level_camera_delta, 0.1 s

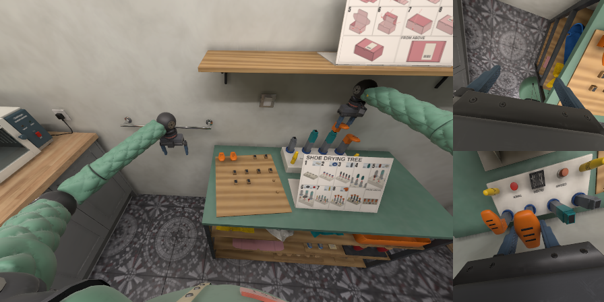R 654 520 733, 0 100 -1, -100 0 5, 44. L -286 630 630, 0 100 0, 100 0 0, 110. Base. Camera 1636, 0 70 71, 100 0 0

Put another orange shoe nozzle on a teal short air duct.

R500504500496500503492 L500500500500500500500 B500500500
